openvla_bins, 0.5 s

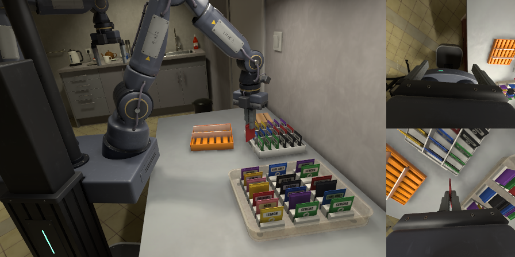R 203 -13 830, 11 91 41, 69 23 -69, 5. L -354 -291 1013, 10 90 41, 99 -4 -17, 110. Base. Camera 500, -11 -90 -41

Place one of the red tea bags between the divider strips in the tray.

105 101 196 121 62 97 13 128 128 128 128 128 128 255 128 128 128
